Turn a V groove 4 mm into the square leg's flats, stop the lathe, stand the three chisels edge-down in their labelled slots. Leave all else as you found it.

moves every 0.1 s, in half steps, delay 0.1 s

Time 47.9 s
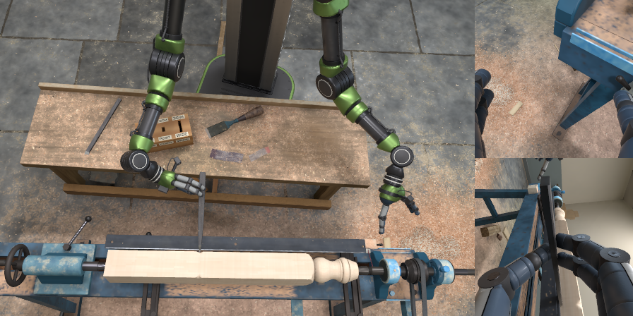C568 R486803341594500466501400500000t500492645i512509645m488508645e455766441 L660822325538564434413500450126t500575645i512426647m488426647e600777438

R500498494
hold
hold
hold
hold
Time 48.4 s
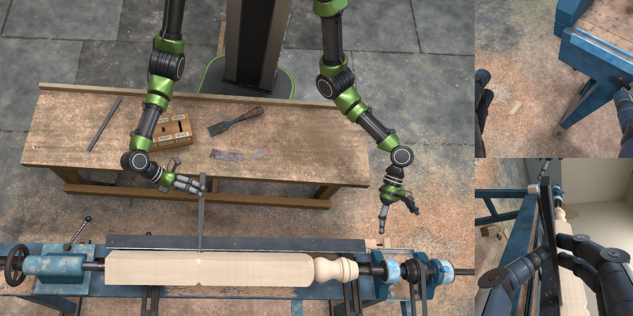C568 R486803341594500466501400500000t500492645i512509645m488508645e455765441 L660822325538564433413500450126t500575645i512426647m488426647e600777438

hold
R499496496
hold
hold
R499498496
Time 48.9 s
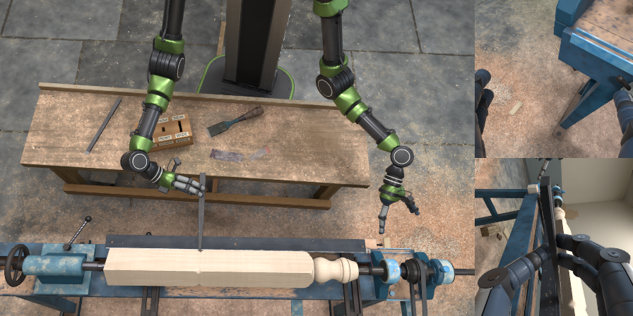C568 R486803341594500466501400500000t500492645i512509645m488508645e455765441 L660822325538564434413500450126t500575645i512426647m488426647e600777438

hold
R499498496
hold
R499496496
hold
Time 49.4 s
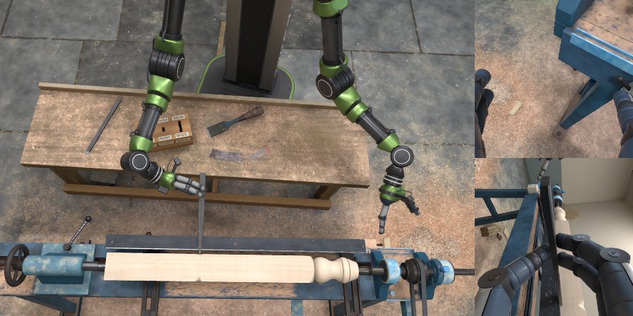C568 R486803341594500466501400500000t500492645i512509645m488508645e455765441 L660822325538564433413500450126t500575645i512426647m488426647e600777438

R499496496
hold
R500498494
hold
hold
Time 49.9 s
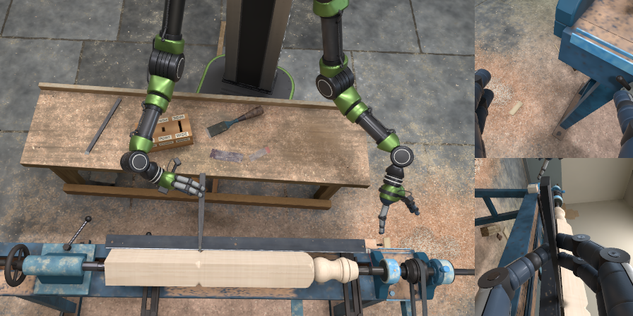C568 R486803341594500466501400500000t500492645i512509645m488508645e455765440 L660822325538564433413500450126t500575645i512426647m488426647e600777438

R498496494
hold
Rt500525486i500480490m500478488
hold
R500498494
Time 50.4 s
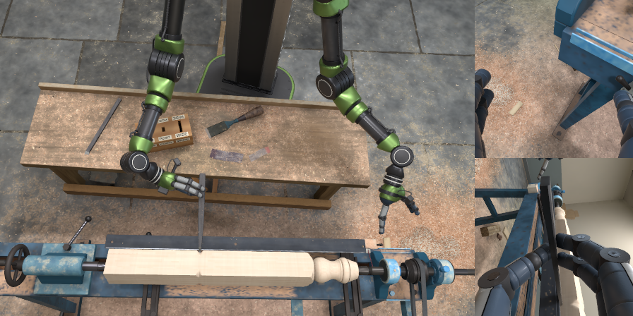C568 R486803340594500466501400500000t500492645i512509645m488508645e455765440 L660822325538564434413500450126t500575645i512426647m488426647e600777438

R500498494
hold
hold
hold
R498496494
